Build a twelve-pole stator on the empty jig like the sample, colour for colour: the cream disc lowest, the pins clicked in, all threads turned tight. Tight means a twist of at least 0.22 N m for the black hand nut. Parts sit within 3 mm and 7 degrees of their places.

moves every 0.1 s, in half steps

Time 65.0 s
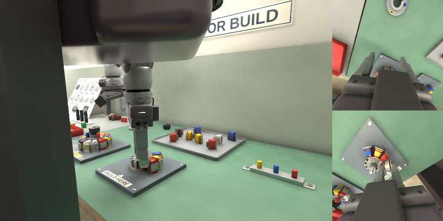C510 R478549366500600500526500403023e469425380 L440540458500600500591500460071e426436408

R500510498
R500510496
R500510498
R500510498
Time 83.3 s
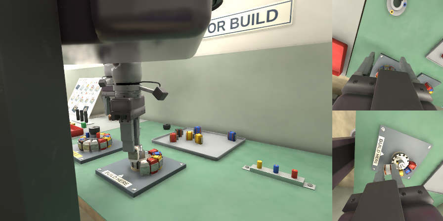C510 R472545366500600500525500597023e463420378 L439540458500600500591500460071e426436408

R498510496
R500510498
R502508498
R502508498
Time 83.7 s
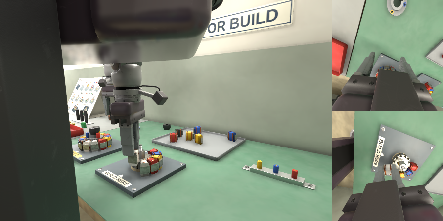C510 R472547366500600500525500597023e462423378 L439540458500600500591500460071e426436408

R500510498
R500510498
R500510498
R500510498
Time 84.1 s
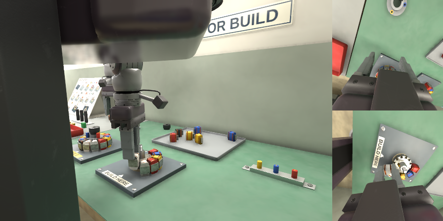C510 R472550366500600500525500597023e462425379 L439540458500600500591500460071e426436408

R500510498
R500510498
R502510498
R502510498
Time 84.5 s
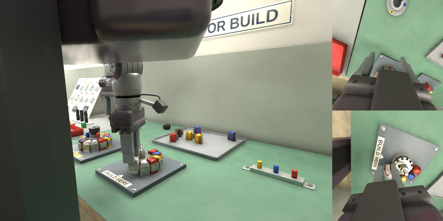C510 R472552366500600500525500597023e461428379 L439540458500600500591500460071e426436408

R500510498
R500506498
hold
hold
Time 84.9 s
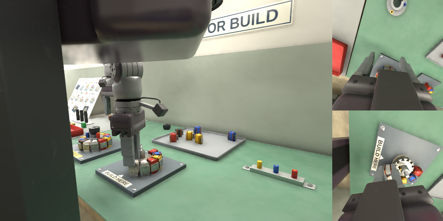C510 R472554366500600500525500597023e461430380 L439540458500600500591500460071e426436408

R500500498500500500510
R500500498500500500508
hold
hold
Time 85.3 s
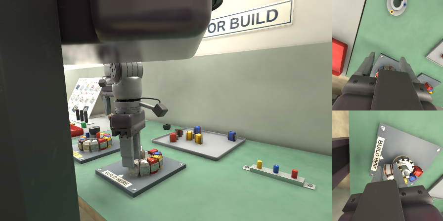C510 R472554366500600500525500597031e461430380 L439540458500600500591500460071e426436408

R502490498
R502468498
R502452500
R506448506500504500500
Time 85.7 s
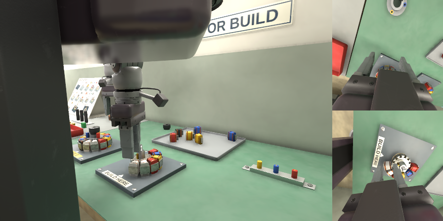C510 R472547367500600500525500597031e462424379 L439540458500600500591500460071e426436408

R516456516
R532468536500498500500
R549480559500488500500
R565490575500478500500
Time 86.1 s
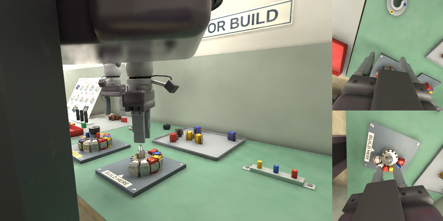C510 R480541376499600500521500598031e474416383 L439540458500600500591500460071e426436408

R575496587500472500503
R577500589500476498500
R577500591
R579500593502508498500
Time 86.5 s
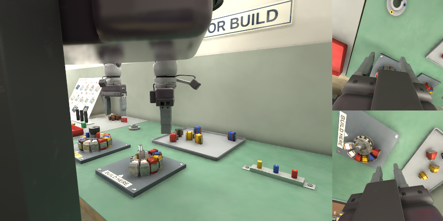C510 R497541396500600499509501600034e495415390 L440540458500600500591500460071e426436408

R581502597502514498503
R583502599502492500500
R583502599502466500500
R579506589502450498500
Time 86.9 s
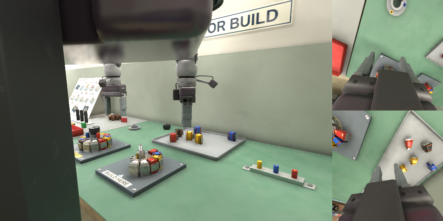C510 R514541416499600500497500600037e510418394 L440540458500600500591500460071e426436408

R567514575502446498500
R547534555500448498500
R530548534500456498500
R516550518502472500500
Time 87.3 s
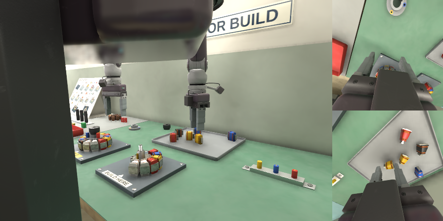C510 R524549427499600499464501593037e517428398 L440540458500600500591500460071e426436408

R504538508
R500520500502496498500
hold
hold
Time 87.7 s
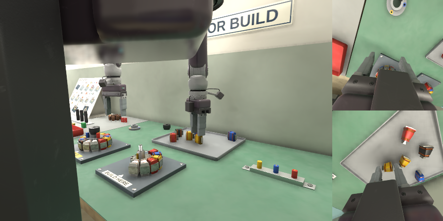C510 R524553427500600500461500592037e518433399 L440540458500600500591500460071e426436408

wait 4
R498498498
hold
hold
R498498498
R498500498
R498506498
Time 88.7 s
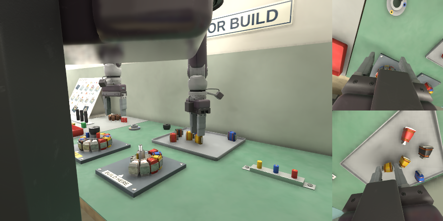C510 R524553427500600500461500592037e517433399 L440540458500600500591500460071e426436408

R498508496500498500500
R496508496
R498506496
hold
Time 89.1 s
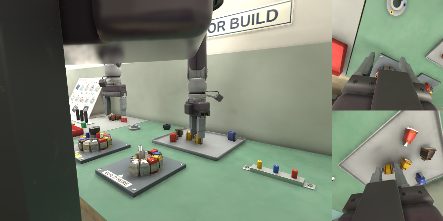C510 R524555427500600500460500592037e517435400 L440540458500600500591500460071e426436408

hold
R498498498500500500477
hold
hold
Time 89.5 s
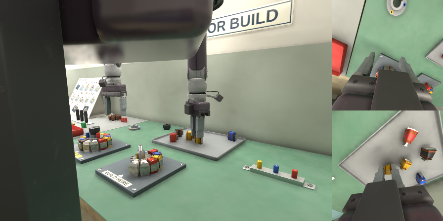C510 R524555427500600499460501592023e517435400 L440540458500600500591500460071e426436408

hold
hold
R494482496502504500500
R488460490502510500500
R472450476500534500500
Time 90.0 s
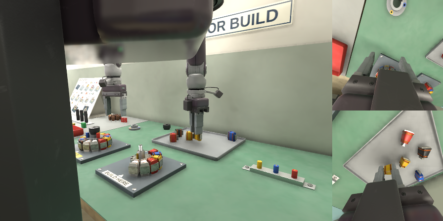C510 R522550426500600501466499594023e516431399 L440540458500600500591500460071e426436408

R452454459498566500500
R441464449498586500500
R435474443498590502500
R429484437500578502500
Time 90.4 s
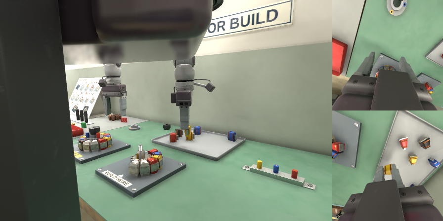C510 R509544415500600500525500597023e508421396 L440540458500600500591500460071e426436408

R421490431500558500500
R413494425498524500500
R403496417498488500500
R405498417500474500500
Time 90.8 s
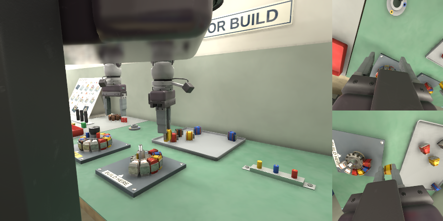C510 R493543401500600500538500593023e493417393 L440540458500600500591500460071e426436408

R413500425500478500500
R433502441498484502500
R456506460498488502500
R478506478
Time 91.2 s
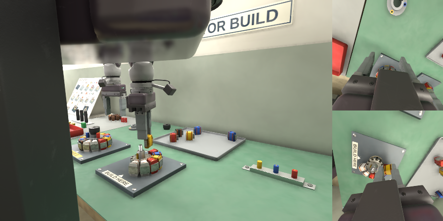C510 R478544389500600500526500597023e478418388 L439540458500600500591500460071e426436408

R492502490
hold
hold
hold
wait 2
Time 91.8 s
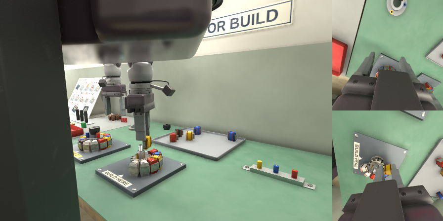C510 R477544388500600500525500597023e477418388 L439540458500600500591500460071e426436408

hold
R500500500500498500500
R498504498500496500500
R498508498500496500500
R500510498
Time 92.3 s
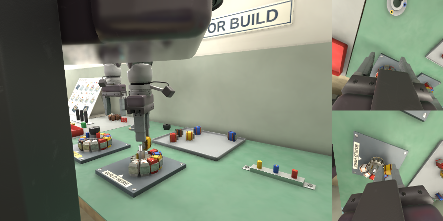C510 R477546388500600499523501597023e476419388 L440540458500600500591500460071e426436408

R500510498
R500508498502500500500
R500508498
R500510498
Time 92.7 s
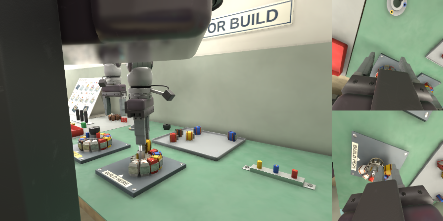C510 R477548388500600500523500597023e476422388 L440540458500600500591500460071e426436408

R500510496
R500510496
R500510498
R500510498
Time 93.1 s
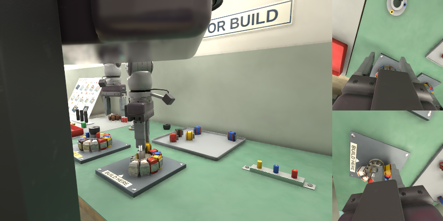C510 R477550388500600500523500597023e476424389 L440540458500600500591500460071e426436408

R500510498
R500508498
R500508498
R500510498
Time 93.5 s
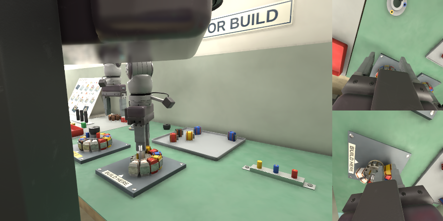C510 R477553388500600500523500597023e475427390 L440540458500600500591500460071e426436408

hold
hold
R500498498
hold
R500500498500500500510
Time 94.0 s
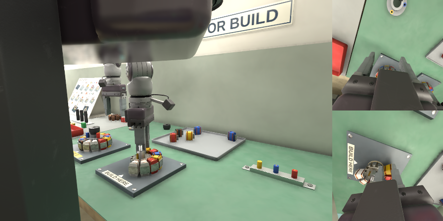C510 R476554388500600500523500597023e475428390 L440540458500600500591500460071e426436408

R500498498500500500508
hold
R500486500
R502474502
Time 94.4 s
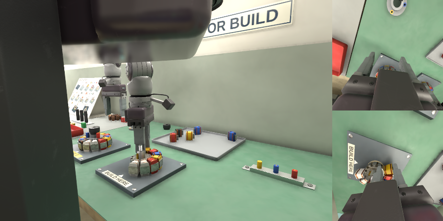C510 R476553388500600500523500597031e475427390 L439540458500600500591500460071e426436408

R510472522500508500500
R522478544500518500500
R535488574500524500500
R547496597500528500503
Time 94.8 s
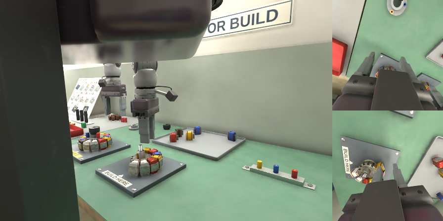C510 R481548397500600500533500594031e482422392 L439540458500600500591500460071e426436408

R551500607500540500500
R551500611500554500504
R553500611500564500500
R553500609500568498500
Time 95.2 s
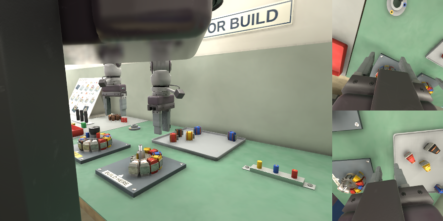C510 R490548418499600499560501580036e494426398 L440540458500600500591500460071e426436408

R551500609502570498500
R551500609502570498500
R547506597502560498500
R539512580502548498500
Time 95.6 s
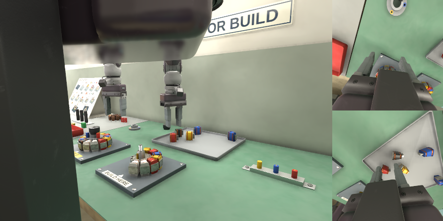C510 R503549443500600499593501537036e502436403 L440540458500600500591500460071e426436408

R525518552502530500500
R512522528502512500500
R504516510
hold
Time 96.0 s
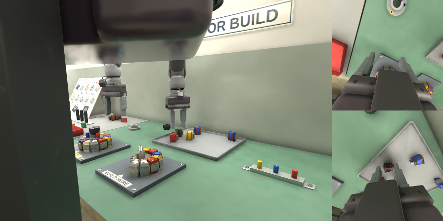C510 R507553451499600499597501524036e504445404 L440540458500600500591500460071e426436408

hold
hold
hold
R498500498
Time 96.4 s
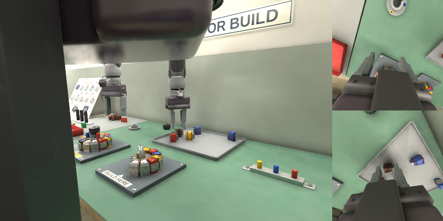C510 R507553451500600500597500524036e504445404 L440540458500600500591500460071e426436408

R498506498500502500500
R500508500
R500510500
R500508498
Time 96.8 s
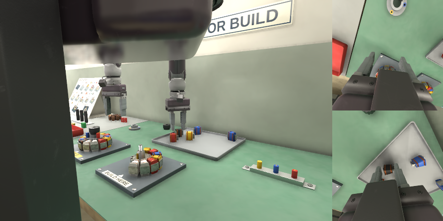C510 R507555452500600499597501523036e504447404 L440540458500600500591500460071e426436408

hold
R500500498
hold
hold
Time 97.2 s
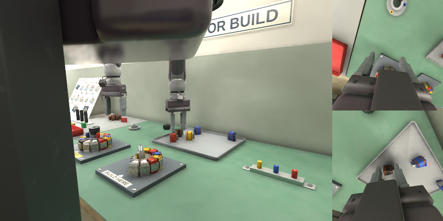C510 R507556452500600499597501523036e504448404 L440540458500600500591500460071e426436408

R500498498500500500478
hold
hold
hold
R498492496
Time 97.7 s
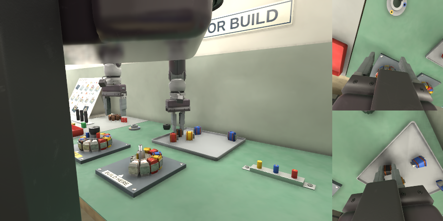C510 R507555452500600499597501523023e504448404 L440540458500600500591500460071e426436408

R494468490
R488444480
R474438460500498500500
R461446434500494500500
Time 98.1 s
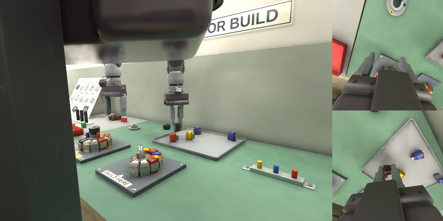C510 R505548449500600500597500523023e503436403 L440540458500600500591500460071e426436408

R443462407500490500500
R433478387498488500500
R429490379498486500500
R427494379498482500500
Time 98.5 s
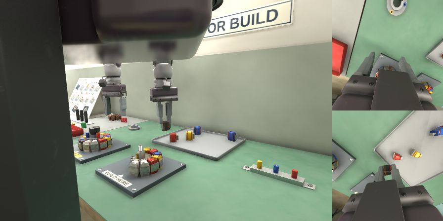C510 R491542426500600501595499532023e493422397 L440540458500600500591500460071e426436408

R427496379498478500500
R427496377498474502500
R429498379498466502500
R433498379498462500500e422490461 Le500506500
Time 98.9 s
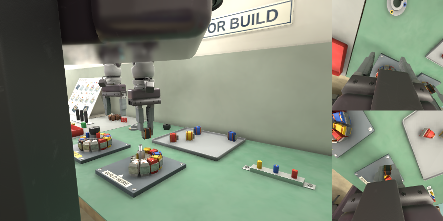C510 R475542401500600500587500549023e479416389 L440540458500600500591500460071e426436408

R443498383498462500500
R455496391500464500500
R479498402500472502500
R501502418498482502500
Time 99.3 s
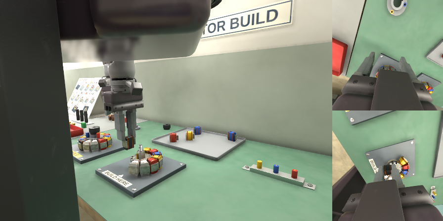C510 R466542378500600501572499569023e465415379 L439540458500600500591500460071e426436408

R509510444498490502500
R508516466498494500500
R504510484
R500502494500498500500
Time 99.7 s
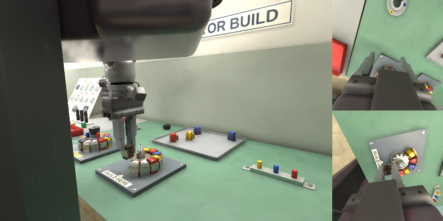C510 R468544370500600500569500573023e462419377 L440540458500600500591500460071e426436408

hold
hold
hold
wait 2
R502500498
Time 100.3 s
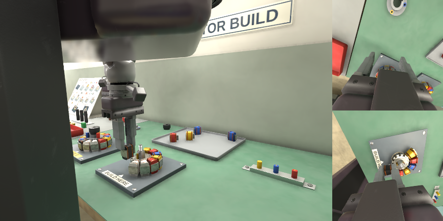C510 R467544370500600500568500573023e462419377 L439540458500600500591500460071e426436408

hold
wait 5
R500500498
R498504498
R498508498
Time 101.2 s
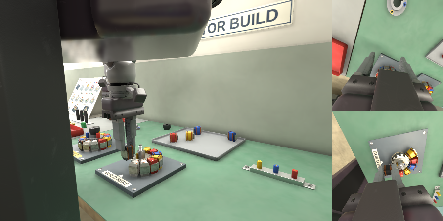C510 R467545370500600500568500573023e461419377 L439540458500600500591500460071e426436408

R498510498
R500510498
R500510498
R502510496
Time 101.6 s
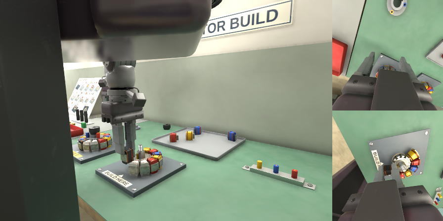C510 R467548370500600500568500573023e461422378 L439540458500600500591500460071e426436408

R502510496
R500508498
R500508498
R500510498
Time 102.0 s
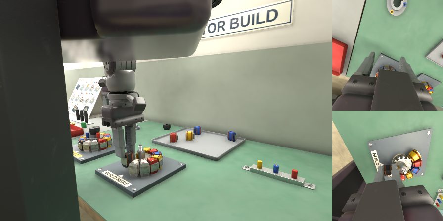C510 R467550370500600500568500573023e460425378 L439540458500600500591500460071e426436408

R500510498
R502510496
R502510498
R502510498
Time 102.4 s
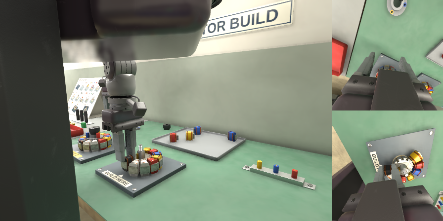C510 R467553370500600500568500573023e460427378 L439540458500600500591500460071e426436408

R502510496
R500508496
hold
hold
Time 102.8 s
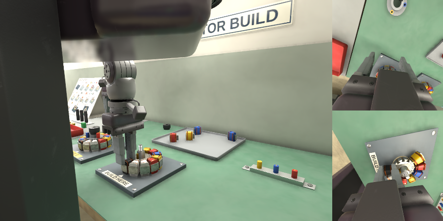C510 R467554370500600500568500573023e459429379 L439540458500600500591500460071e426436408

hold
R502498498500500500510
R502498498500500500508
hold
hold
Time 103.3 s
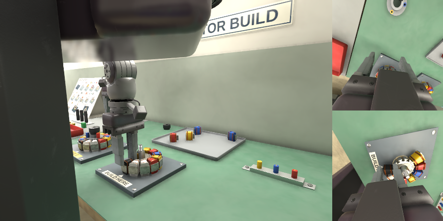C510 R467554370500600500568500573031e460429379 L439540458500600500591500460071e426436408

R500484498
R500458498
R504442502500504500500
R514444508500510500500
